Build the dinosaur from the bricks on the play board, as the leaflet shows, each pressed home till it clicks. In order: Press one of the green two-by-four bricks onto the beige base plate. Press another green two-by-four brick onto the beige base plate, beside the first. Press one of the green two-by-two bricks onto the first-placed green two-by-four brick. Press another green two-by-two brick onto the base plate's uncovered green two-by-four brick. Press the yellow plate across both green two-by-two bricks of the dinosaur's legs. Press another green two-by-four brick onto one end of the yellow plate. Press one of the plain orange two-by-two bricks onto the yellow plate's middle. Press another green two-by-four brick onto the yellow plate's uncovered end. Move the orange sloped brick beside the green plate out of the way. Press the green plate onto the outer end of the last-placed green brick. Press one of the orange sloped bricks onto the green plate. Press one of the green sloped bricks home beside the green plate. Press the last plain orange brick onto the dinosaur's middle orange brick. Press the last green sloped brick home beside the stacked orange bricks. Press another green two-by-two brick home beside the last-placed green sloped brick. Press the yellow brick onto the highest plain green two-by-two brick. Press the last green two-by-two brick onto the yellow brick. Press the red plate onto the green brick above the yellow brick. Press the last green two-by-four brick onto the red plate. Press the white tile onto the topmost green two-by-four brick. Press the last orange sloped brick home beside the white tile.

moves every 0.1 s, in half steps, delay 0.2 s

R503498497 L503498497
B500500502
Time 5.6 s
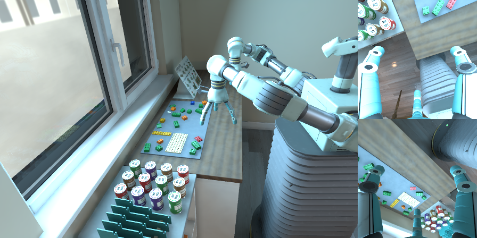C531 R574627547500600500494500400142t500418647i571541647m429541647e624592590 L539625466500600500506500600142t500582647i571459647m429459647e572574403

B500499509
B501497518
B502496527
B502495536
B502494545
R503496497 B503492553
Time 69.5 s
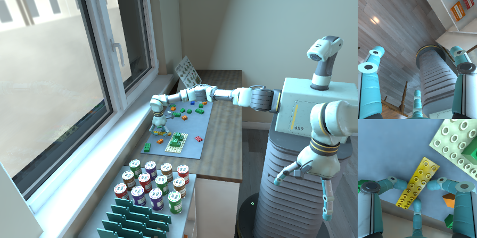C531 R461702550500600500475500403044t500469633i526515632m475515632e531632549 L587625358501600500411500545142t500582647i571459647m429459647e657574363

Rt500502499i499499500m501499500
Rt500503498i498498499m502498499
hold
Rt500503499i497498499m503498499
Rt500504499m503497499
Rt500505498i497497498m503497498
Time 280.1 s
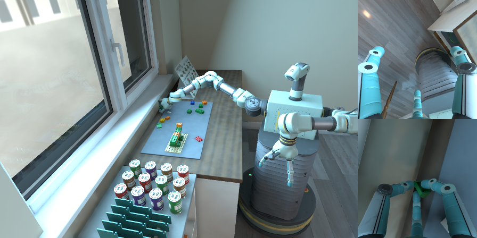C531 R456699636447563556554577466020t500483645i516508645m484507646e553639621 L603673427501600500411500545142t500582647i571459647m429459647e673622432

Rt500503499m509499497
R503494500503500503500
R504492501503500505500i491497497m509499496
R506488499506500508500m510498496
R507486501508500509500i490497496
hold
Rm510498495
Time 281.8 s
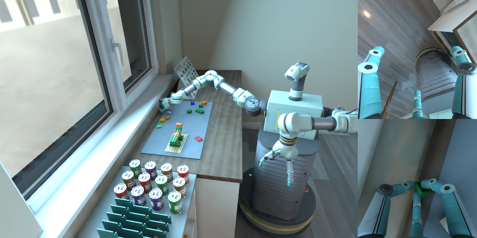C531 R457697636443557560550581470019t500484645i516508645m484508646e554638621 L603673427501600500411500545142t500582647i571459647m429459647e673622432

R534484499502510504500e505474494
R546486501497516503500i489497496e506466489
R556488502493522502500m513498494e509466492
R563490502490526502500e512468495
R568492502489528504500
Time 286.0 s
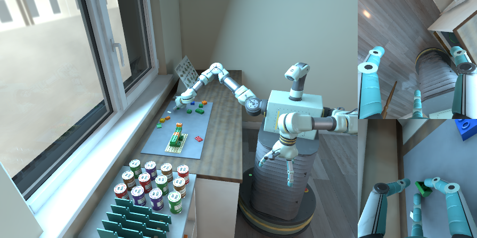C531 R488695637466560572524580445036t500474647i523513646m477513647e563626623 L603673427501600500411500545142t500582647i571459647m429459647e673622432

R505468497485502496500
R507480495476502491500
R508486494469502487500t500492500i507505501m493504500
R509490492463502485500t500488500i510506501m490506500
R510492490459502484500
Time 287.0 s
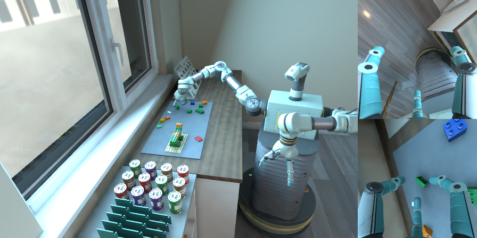C531 R490688634478584549532554422059t500462647i533519647m467519647e569625626 L603673427501600500411500545142t500582647i571459647m429459647e673622432

R509496489457504483500
R509494489457504483500
R510494490457504483500
R510494490457502483500
R509496489461502484500
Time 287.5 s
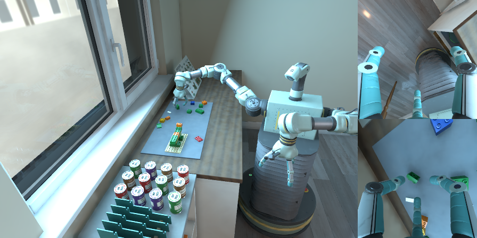C531 R492689631489596524535526410060t500462647i533519647m467519647e568628627 L603673427501600500411500545142t500582647i571459647m429459647e673622432

R508496491467502486500
R505496494478502489500
hold
R504498498493500496500
hold
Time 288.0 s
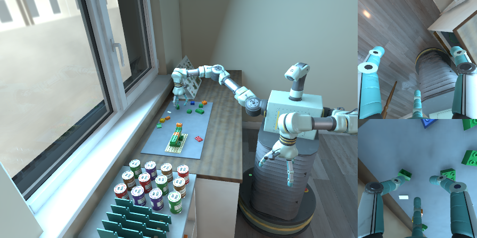C531 R493688629499600502535502406060t500462647i533519647m467519647e565630626 L603673427501600500411500545142t500582647i571459647m429459647e673622432

hold
hold
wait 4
R503506503
R503516503
R503520503
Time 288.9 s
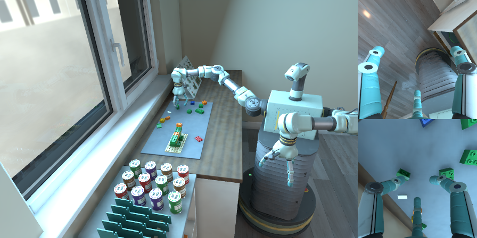C531 R493689628500600500535500406060t500462647i533519647m467519647e564631626 L603673427501600500411500545142t500582647i571459647m429459647e673622432

R502516501
R502510501
hold
hold
hold
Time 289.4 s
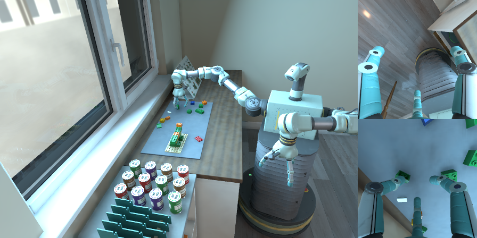C531 R493692629500600500535500406060t500462647i533519647m467519647e564632627 L603673427501600500411500545142t500582647i571459647m429459647e673622432

R506500502
R510500503
R515500504
R515500504
R515500504t500499500
R515502504
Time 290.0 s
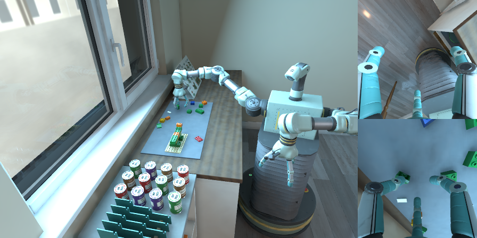C531 R494692629500600501535501406059t500463646i533519647m467519647e565632627 L603673427501600500411500545142t500582647i571459647m429459647e673622432

R515502504
R515502504
R515504504t500499501
R515504504
R515504504
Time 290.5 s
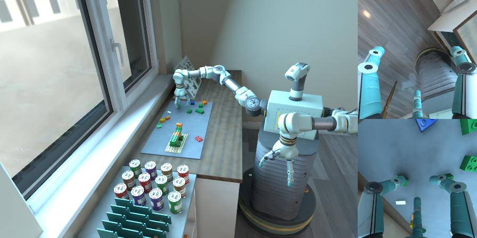C531 R496692630500600501535501406060t500462646i533519647m467519647e567632628 L603673427501600500411500545142t500582647i571459647m429459647e673622432

R515506504
R513506506
R512506504
R512506504t500499500
R512506504
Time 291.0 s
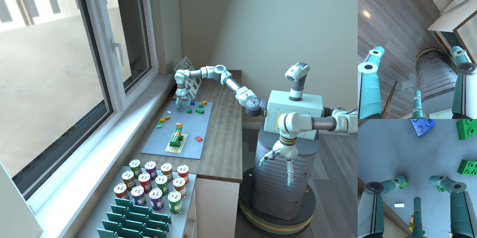C531 R499693631500600501535500406060t500462647i533519647m467519647e569632630 L603673427501600500411500545142t500582647i571459647m429459647e672622432

R510504503
hold
R510496503
R513492506
R521482506
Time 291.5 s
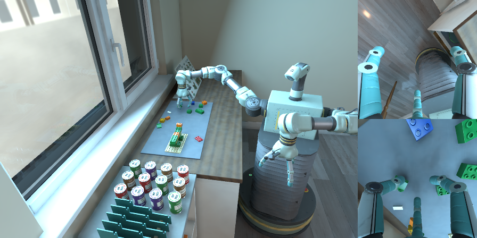C531 R500694631500600500535500406060t500462647i533519647m467519647e571633631 L603673427501600500411500545142t500582647i571459647m429459647e673622432

R524472509t500501500e516492505
R522452508
R516436505
R510442503
hold
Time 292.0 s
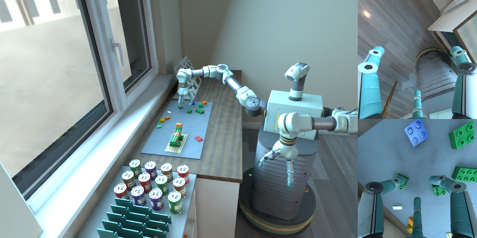C531 R503691633500600500535500406060t500462647i533519647m467519647e574631632 L603673427501600500411500545142t500582647i571459647m429459647e673622432

hold
hold
hold
hold
R500488503500488500500t500501500i499499500m501499500
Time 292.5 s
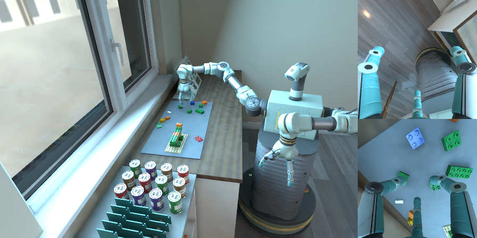C531 R504684633500600500535500406060t500462647i533519647m467519647e575627630 L603673427501600500411500545142t500582647i571459647m429459647e673622432

R496482505500472500500t500504499i494497498m506497498
R488482508500444500500t500503500i498499500m502499500
R481488510500416500500t500504499i496498499m504498499
R476494514499392502500t500500501i501500500m499500500
R472496516499378502500t500499500i501500500
R470498517499372502500e461508481
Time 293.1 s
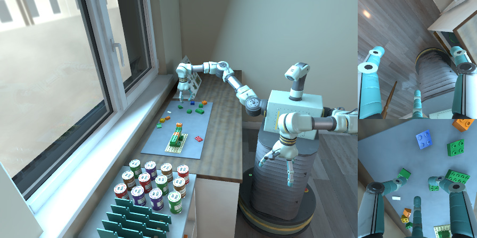C531 R503682634500600500554500416052t500466646i530517646m471517646e573626629 L603673427501600500411500545142t500582647i571459647m429459647e673622432

R469496519502368501500e460510480
R470498517502368501500
R472500516502372501500
R476514514500390500500
R483528512500414500500
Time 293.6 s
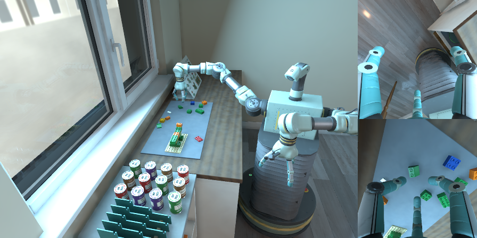C531 R497682637500600500598500481054t500465646i530517646m470517646e566626625 L603673427501600500411500545142t500582647i571459647m429459647e673622432

R488540508500444500500
R495542506500468500500
R500530503
hold
hold
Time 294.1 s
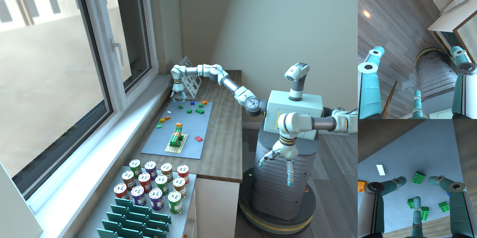C531 R493687639500600500594500535054t500465646i530517646m470517646e562630624 L603673427501600500411500545142t500582647i571459647m429459647e673622432

hold
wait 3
R502510501
R502524501
R502536501
R503540500
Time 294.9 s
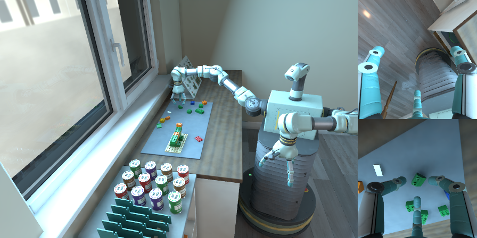C531 R493690639500600500593500537054t500465646i530517646m470517646e562631624 L603673427501600500411500545142t500582647i571459647m429459647e673622432

R503536500
R503526500
hold
hold
hold
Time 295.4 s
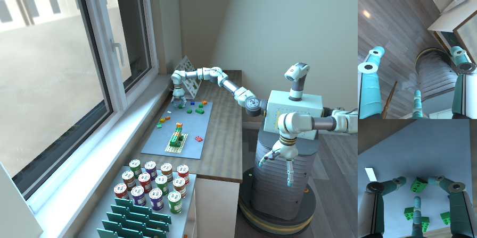C531 R493697639501600500593500537054t500465646i530517646m470517646e562634626 L603673427501600500411500545142t500582647i571459647m429459647e673622432

Rt500504500i497499500m503499500
Rt500511500i490495500m510495500
Rt500511500
Rt500511500i490494500m510494500
Rt500502499i497498499m503498499
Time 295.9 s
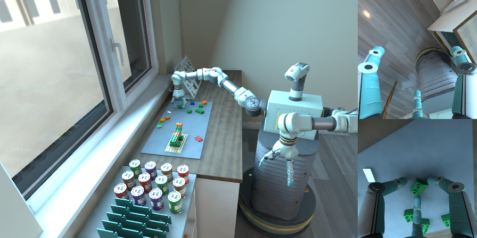C531 R493698639501600500593499537050t500467646i529516646m471516646e562635626 L603673427501600500411500545142t500582647i571459647m429459647e673622432

Rt500506497i490495495m510494495
R502500501t500511494i482490490m518490490
Rt500514493i478489488m522489488
Rm522490488
hold
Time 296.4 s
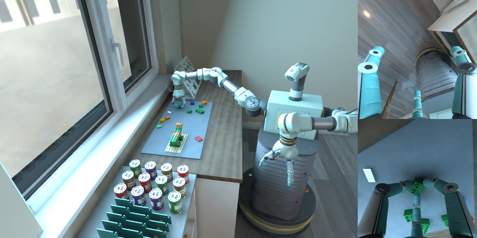C531 R493698639501600500593499537028t500481644i521510645m479510645e562635626 L603673427501600500411500545142t500582647i571459647m429459647e673622432

hold
hold
Rm522491489
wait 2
R502494501 L502494501
R502484501e499494504 L502484501e496486502
R502466501e499476504 L502466501e496468502
R503446500e500456503 L504446501e496448502
R504430501t500511495i478491489e498440499 L504430501e496438505
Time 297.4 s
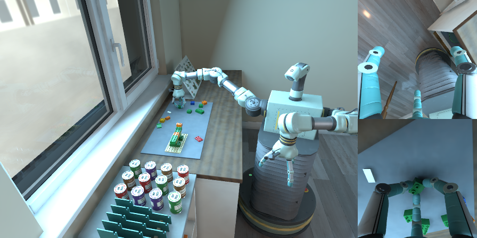C531 R493698639501600500593499537027t500481644i521510645m479509645e562635626 L603673427501600500411500545142t500582647i571459647m429459647e673621432

R504426501e497436497 L504428501e496436505
R503426500e497434497 L503428500e493436505
R502430501e497436497 L502430501e495436503
R502430501e497436497 L502430501e495434503
R502432501e497436497 L503432503e495436503
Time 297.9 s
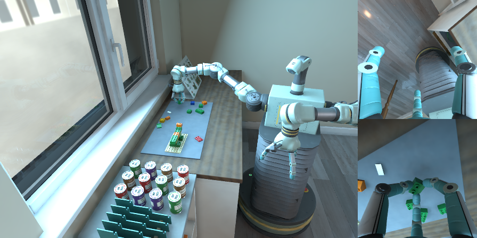C531 R493688639500600500593500537027t500481644i520510645m479509645e562625627 L603663427501600500411500545142t500582647i571459647m429459647e673611432

R503436500e497440497 L503436503e496438502
R503440500e497442500 L504442501e496442499
R503452500e497450503 L503452500e495450496
R503466500e500464500 L503466500
hold
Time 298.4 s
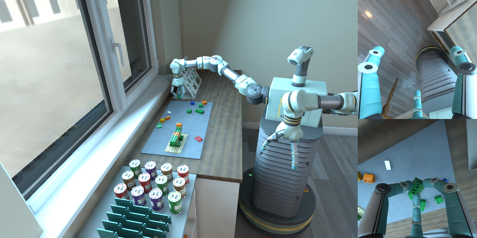C531 R493674639500600500593500537027t500481644i520510645m479509645e562613627 L603649427501600500411500545142t500582647i571459647m429459647e673598433

hold
Ri477492488m522492488
hold
hold
R503496503
